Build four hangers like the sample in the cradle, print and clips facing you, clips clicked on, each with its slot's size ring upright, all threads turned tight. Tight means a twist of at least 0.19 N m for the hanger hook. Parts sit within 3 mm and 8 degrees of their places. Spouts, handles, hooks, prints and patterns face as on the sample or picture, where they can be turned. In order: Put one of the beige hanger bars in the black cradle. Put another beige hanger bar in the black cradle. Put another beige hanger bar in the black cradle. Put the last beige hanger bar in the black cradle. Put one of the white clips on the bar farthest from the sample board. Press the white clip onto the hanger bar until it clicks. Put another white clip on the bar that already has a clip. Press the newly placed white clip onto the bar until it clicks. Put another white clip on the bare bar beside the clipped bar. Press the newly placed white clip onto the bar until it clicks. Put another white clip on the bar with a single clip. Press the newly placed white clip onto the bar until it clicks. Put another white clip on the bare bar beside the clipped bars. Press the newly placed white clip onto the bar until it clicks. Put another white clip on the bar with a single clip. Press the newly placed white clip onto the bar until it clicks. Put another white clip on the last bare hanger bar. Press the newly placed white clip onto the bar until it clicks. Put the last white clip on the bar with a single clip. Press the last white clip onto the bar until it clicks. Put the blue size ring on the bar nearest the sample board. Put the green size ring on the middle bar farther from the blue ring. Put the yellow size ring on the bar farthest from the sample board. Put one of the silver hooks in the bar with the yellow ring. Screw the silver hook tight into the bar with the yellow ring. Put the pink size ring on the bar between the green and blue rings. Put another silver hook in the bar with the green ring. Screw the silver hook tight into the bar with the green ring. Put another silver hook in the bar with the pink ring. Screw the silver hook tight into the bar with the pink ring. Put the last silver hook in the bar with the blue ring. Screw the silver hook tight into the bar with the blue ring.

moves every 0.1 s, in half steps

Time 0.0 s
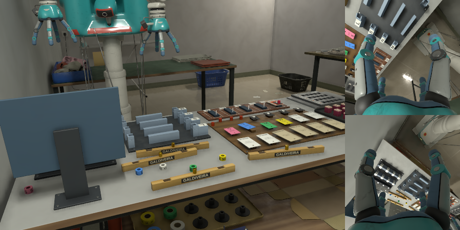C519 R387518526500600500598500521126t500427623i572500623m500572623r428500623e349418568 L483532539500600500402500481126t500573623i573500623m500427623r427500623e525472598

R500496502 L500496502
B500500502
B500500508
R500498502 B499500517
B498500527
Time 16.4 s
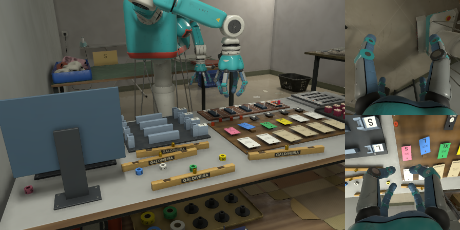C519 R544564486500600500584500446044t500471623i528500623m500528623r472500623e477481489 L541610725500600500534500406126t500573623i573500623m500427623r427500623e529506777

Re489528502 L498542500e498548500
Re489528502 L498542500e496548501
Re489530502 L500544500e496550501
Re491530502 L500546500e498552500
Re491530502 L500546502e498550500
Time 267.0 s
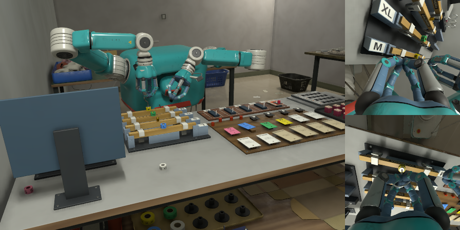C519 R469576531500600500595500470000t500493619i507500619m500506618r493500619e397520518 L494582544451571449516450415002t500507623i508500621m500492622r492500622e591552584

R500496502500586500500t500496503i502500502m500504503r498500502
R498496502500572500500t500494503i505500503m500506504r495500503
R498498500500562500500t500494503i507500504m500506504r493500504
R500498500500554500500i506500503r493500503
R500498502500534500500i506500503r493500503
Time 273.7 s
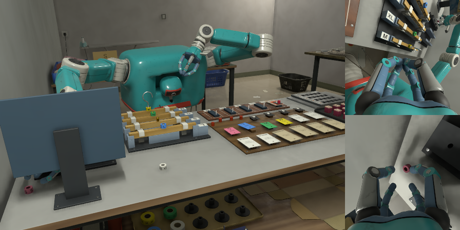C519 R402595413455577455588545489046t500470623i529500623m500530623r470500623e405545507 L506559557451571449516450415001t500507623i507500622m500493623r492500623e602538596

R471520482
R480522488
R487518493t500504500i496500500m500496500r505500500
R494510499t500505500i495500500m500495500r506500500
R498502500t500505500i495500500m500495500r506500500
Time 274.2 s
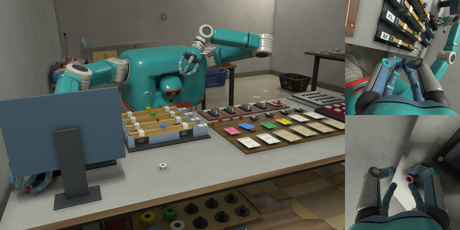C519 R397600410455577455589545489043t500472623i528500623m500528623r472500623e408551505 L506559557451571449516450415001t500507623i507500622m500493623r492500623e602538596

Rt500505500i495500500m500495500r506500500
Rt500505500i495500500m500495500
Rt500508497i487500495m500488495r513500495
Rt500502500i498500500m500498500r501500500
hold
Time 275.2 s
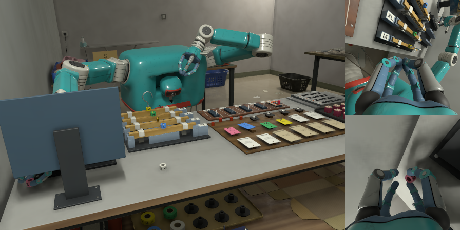C519 R399594413455577455589545489029t500480623i521500624m500522624r479500623e404546507 L506559557451571449516450415001t500507623i507500622m500493623r492500623e602538596

R525400551502490498500e447430535
R531394561502484498500i499500499m500498499
R549412574502480498500i498500499
R570438584502476498500m500498499
R587466588505476497500m500498499 Lr505500498
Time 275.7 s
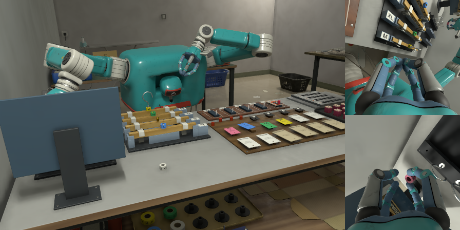C519 R411571430464578449590544503028t500480623i521500623m500521623r479500623e389531517 L506559557451571449516450415001t500507623i507500622m500493623r492500623e602538596

R597484591502476498500
R597494591502476498500
R597496591502476498500e496484509
R599496592500476498500i497500499e507482503
R599494590500476500500
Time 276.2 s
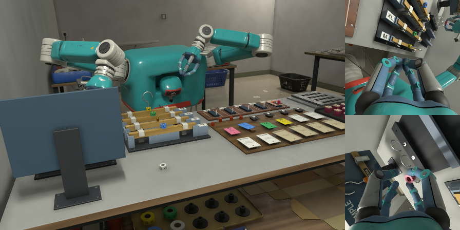C519 R437569454476579443587543523028t500480623i521500623m500521623r479500623e386527521 L506559557451571449516450415001t500507623i507500622m500493623r493500623e602538596

R597494591500476500500
R597494591498476500500
R597494591498476502500
R597494591498478502500e559476480
R599494592498482500500e573472481
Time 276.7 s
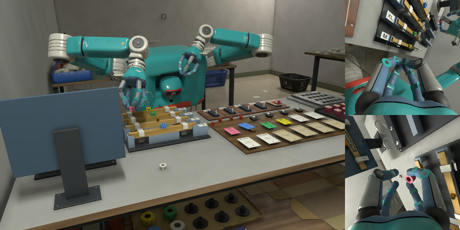C519 R463568478489577438580545541028t500480623i521500623m500521623r479500623e397523517 L506559557451571449516450415001t500507623i507500622m500493623r493500623e602538596

R593502589498486500500e581476481
R573526575
R547548556i497500499
R520554532 Li496500499
R506544513
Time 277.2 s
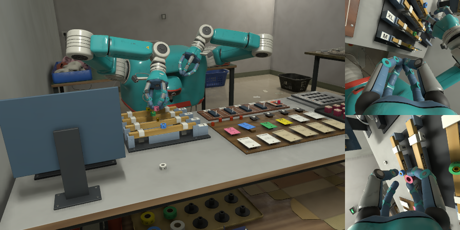C519 R480576495492577436577545545028t500480623i521500623m500521623r479500623e414522512 L506559557451571449516450415001t500507623i507500622m500493623r493500623e602538596

R499526504 Li496500498
R500510502 Lr506500497
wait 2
Rm500497499
hold
R498498502
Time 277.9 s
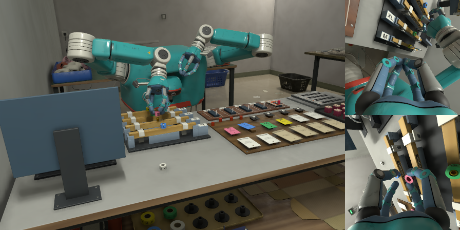C519 R480580495493577436577545545028t500480623i521500623m500521623r479500623e415524511 L506559557451571449516450415002t500508623i507500622m500493623r493500623e602538596

R498506502502498502500
R498514502504496503500
R500516502502496502500i497500499
R498516502500498500500
R500514502
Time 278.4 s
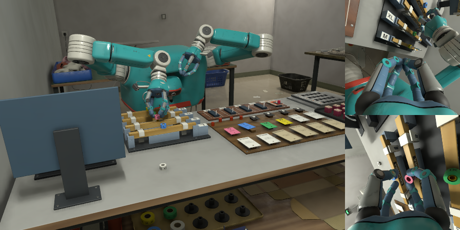C519 R480584495493578437575545548028t500480623i521500623m500521623r479500623e415525510 L506559557451571449516450415002t500508623i507500622m500493623r493500623e602538596

R500508500
hold
hold
hold
R498498502t500491500i505500500m500506499r492500500
Ri508500500m500508499
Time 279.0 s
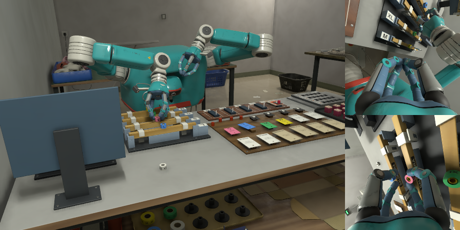C519 R480585495493578437575545548031t500478623i522500623m500522623r478500623e415526510 L506559557451571449516450415002t500508623i507500622m500493623r493500623e602538596

Ri508500500m500509499r493500500
R500498502m500505501
hold
R500496502i501500500
R500482508
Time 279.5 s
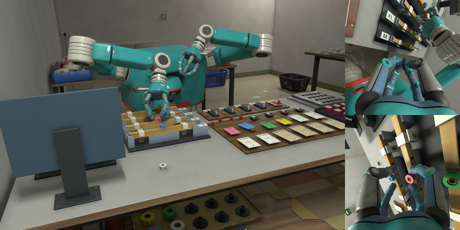C519 R480585495493578437575545548045t500471623i529500623m500530623r471500623e415526510 L506559557451571449516450415002t500508623i507500622m500493623r493500623e602538596

R499468514
R492466509
R484474497
R483486493
R489494494
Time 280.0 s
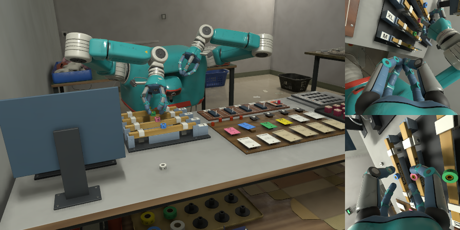C519 R477579496493578437575545548045t500471623i529500623m500530623r471500623e412524511 L506559557451571449516450415002t500508623i507500622m500493623r493500623e602538596

R494498497
R496498497
hold
hold
hold
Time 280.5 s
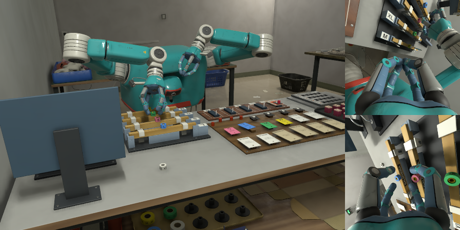C519 R477579495493578437575545548045t500471623i529500623m500530623r471500623e411524512 L506559557451571449516450415002t500508623i507500622m500493623r493500623e602538596

R488494488505506495500t500509500i492500500m500491500r505500500 L499502486
R475492469510514488500t500510500i489500500m500489500 L499510463
R459490450516528479500t500505500i495500500m500494500r505500500 L496522436
R449490437524540472500t500504500i495500500m500495500r506500500e435506520 L493534419
R442486428528548469500r505500500 L488550412
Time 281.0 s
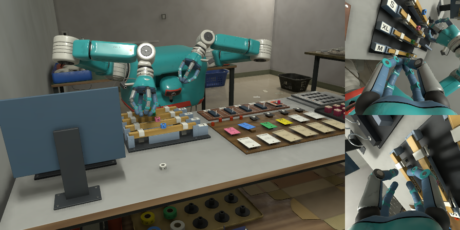C519 R467578483494587451591525533027t500480623i521500623m500521624r478500623e400525514 L505566542451571449516450415002t500508623i507500622m500493623r493500623e599543592

R443486426530550469500t500503499i496500499m500495499r504500499 L481560417
R442486428531552473500t500501500i498500500m500499500r503500500 L480562435
R442486428533556476500 L478558455
R442486428532558480500m500501500 L482542476
R442488428532558484500 L488528488
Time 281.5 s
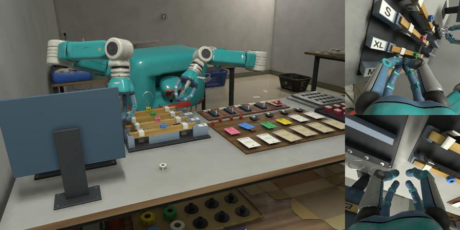C519 R452575464498598482599499486024t500481623i518500623m500519623r481500623e393529516 L500580528451571449516450415001t500508623i507500622m500493623r493500623e592554585

R444488429529554489500 L493514495
R446488431526548493500
R454494443519534495500
R463502457511520498500
R478504476
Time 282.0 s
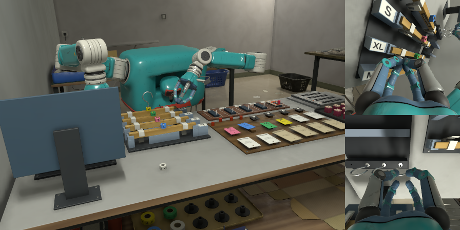C519 R441575449501600501589500455024t500481623i518500623m500519623r481500623e402532511 L500582528451571449516450415001t500508623i507500622m500493623r493500623e592555584

R491504492
R498502500
hold
hold
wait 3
R500494502
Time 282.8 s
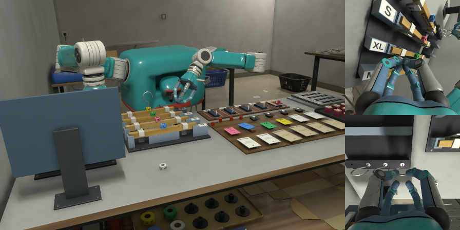C519 R440576449500600500590500455024t500481623i518500623m500519623r481500623e403533510 L500582528451571449516450415001t500508623i507500622m500493623r493500623e592555584

Re502492502
hold
hold
hold
R498512502
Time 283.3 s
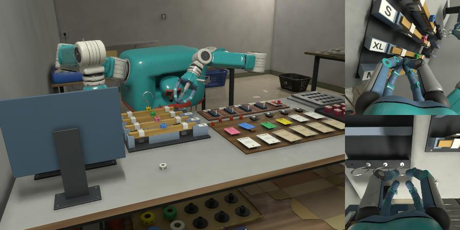C519 R441576449500600500590500455024t500481623i518500623m500519623r481500623e403532511 L500582528451571449516450415001t500508623i507500622m500493623r493500623e592555584

R497528504
R498542502
R498548502
R500548502
R500542502
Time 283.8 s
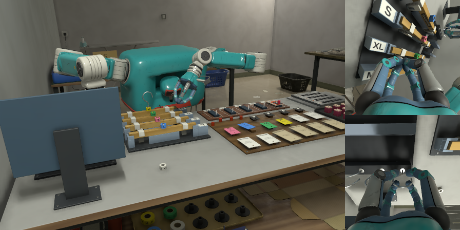C519 R440587449500600500589500455024t500481623i518500623m500519623r481500623e401536510 L500582528451571449516450415001t500508623i507500622m500493623r493500623e592555584

R500530502
R500518502t500505500i495500500m500496500r505500500
R500508502m500495500r506500500
R500502502t500506500i494500500m500495500r506500500
Rt500506500i494500500m500494500r506500500
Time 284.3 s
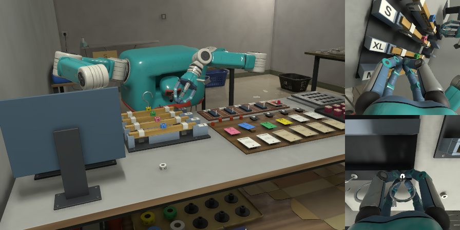C519 R440592449500600500590500455015t500486623i514500624m500515623r486500624e400538510 L500582528451571449516450415001t500508623i507500622m500493623r493500623e592555584

Rt500506500i494500500m500494500r506500500
Rt500506500i494500500m500494500r506500500
Rt500506499i493500499m500494499r507500499
Rt500505499i493500499m500494499r507500499
Rt500502499r502500499
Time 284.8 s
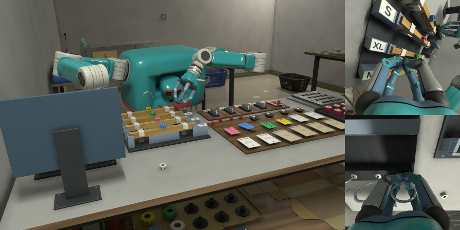C519 R440592449500600500589500455002t500494624i507500624m500509624r493500624e400538510 L500582528451571449516450415001t500508623i507500622m500493623r493500623e592555584

R498494502t500505497i492500495m500491495r509500494
R498484502t500511493i485500489m500485490r517500489
R501468504t500510494i486500490r516500490
R511452518500502500500
R521444539500506500500i487500492e489468514
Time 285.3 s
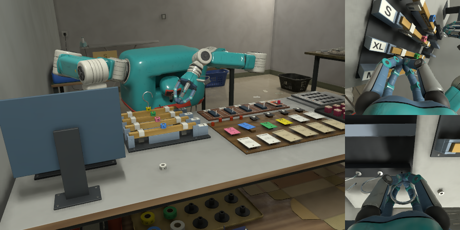C519 R441587450500600500589500455000t500495623i505500623m500507623r494500623e400536510 L500582528451571449516450415001t500508623i507500622m500493623r493500623e592555584

R537454572500510500500
R550468601500512498500
R559478617500514498500
R559482617500516498500t500510494i485500491m499484490r517500489 Lr505500498
R561482617502516498500t500511493i483500489m499482488r519500487
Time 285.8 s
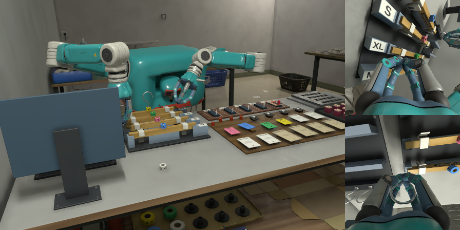C519 R454579476501600500584499445000t500495623i505500623m500507623r494500623e393530516 L500582528451571449516450415002t500508623i507500622m500493623r493500623e592555584

R561482617502516498500t500512492i482500488m499480487r521500486e505478507 Lr505500497
R561480617502514498500m499480486e513474505
R560482615500514498500m499480487r520500487e520476500
R555490606500514498500t500509494i484500490m499483489r517500489e529480495
R546500590502512498500t500507496i487500492m499485491r514500491
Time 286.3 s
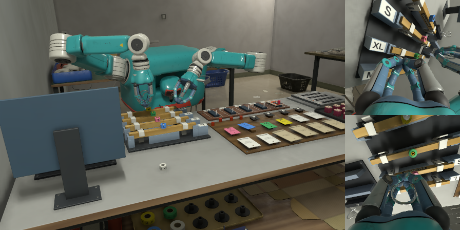C519 R470575506502600499576498435000t500496622i506500623m500508623r494500623e397524516 L500581528451571449516450415001t500508623i507500622m500493623r493500623e592555584

R531514561m499485491
R515524531m499485490
R504520513i487501492m499485490r515501491
R501508504i487501492m499485491r515501491
hold
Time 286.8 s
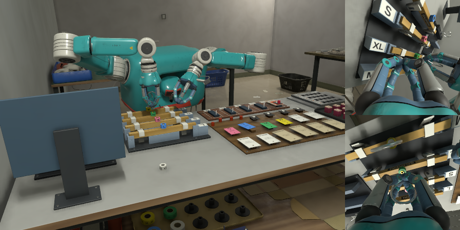C519 R475580514502600501574499432000t500495623i506500623m500507623r494500623e401524515 L500582528451571449516450415001t500508623i507500622m500493623r493500623e592555584

hold
R498498500
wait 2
Ri487501493m499485491r515501491
R498500502500502502500i487501493m499485491r515501491
R496506501501502506500i487501492m499485490r515501491
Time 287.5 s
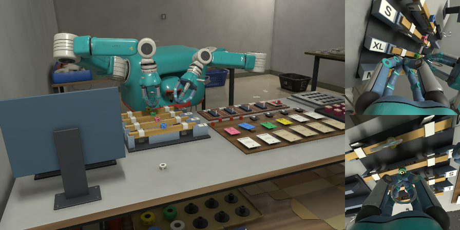C519 R474580514502600501573499432000t500495623i506500623m500508623r494500623e401524515 L500582528451571449516450415001t500508623i507500622m500493623r493500623e592555584

R498510502501500506500i487501492m499484491r515501491
R498510502i487501492m499485491r515501491
R498508502500500502500i487501492m499485491r515501491
R498506502i487501492m499484490r515501491
R500504502i487501492m499484490r515501491
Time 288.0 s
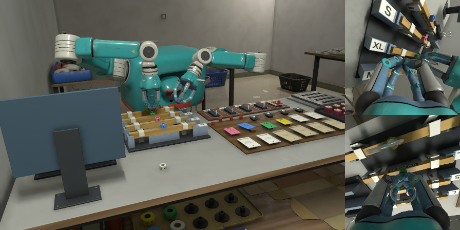C519 R474583514498600501573502432000t500495623i506500623m500508623r494500623e402525514 L500582528451571449516450415001t500508623i507500622m500493623r493500623e592555584

Ri487501492m498484490r515501491
Rt499509495i485501491m498483489r517501489
Rt499510494i484501490m498481488r518501488
Rt499512493i482501488m498479486r520501486
Rt500506497i490501495m499489494r511501494
R500498502t500499500i500500501m500499500r500500501
Rt500498500i502500500m500501500r498500500
Rt500497500i503500500m500502500r497500500
R500492502t500496499i504500499m500503499r497500499
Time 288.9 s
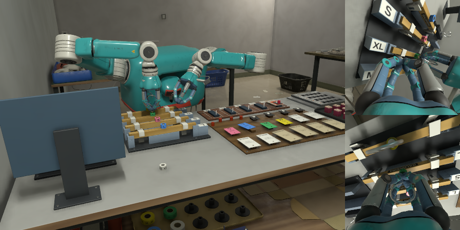C519 R474583514498600501573502432004t500493623i508500623m500510623r492500623e402525514 L500582528451571449516450415001t500508623i507500622m500493623r493500623e592555584

R500476500t500492500i508500500m500508500r492500500
R500464500500502498500t500489501i511500500m500512500r489500500
R500462502498508498500t500491501m500508500
R500464500498516498500
R500470500498520500500
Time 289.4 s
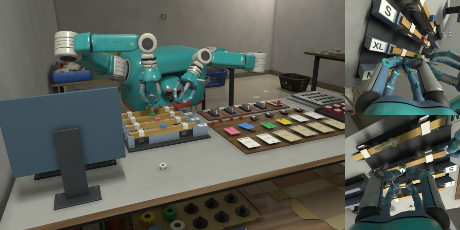C519 R474576514500600501569501428025t500481623i518500623m500519623r481500623e402522515 L500582528451571449516450415001t500508623i507500622m500493623r493500623e592555584

R500478500498528500500t500499500
R500488502500540498500e501488506
R500496502500556498500e499488506
R500498502500570500500
R500498502500582500500
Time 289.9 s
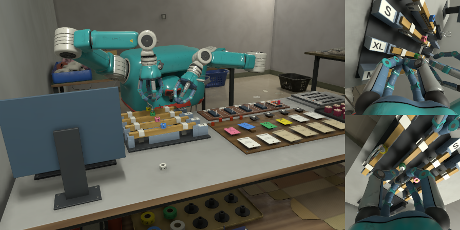C519 R474573514500600500525500403026t500480623i520500623m500520623r480500623e401519516 L500581528451571449516450415001t500508623i507500622m500493623r493500623e592555584

R500498502500586500500
R498498502500578500500e501490506
R498498502500564500500
R500498498501548504500t500492500i509500500m500508501r492500500
R503502493506532513500t500485500i518500499m500515500r482500499
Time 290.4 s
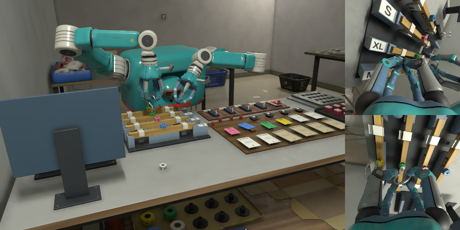C519 R474573514498600501467500406034t500476623i523500623m500523623r477500623e402517517 L500582528451571449516450415001t500508623i507500622m500493623r493500623e592555584

R508504489509524518500i520500499r481500499 L493500495
R508506487510522520500i510500500r490500500 L479502480
R507506487510522520500i502500500m500504500r498500500 L467506469
R507506485510522520500i498500500 L464512465
R509504485510520520500i498500500r502500500 L473514472
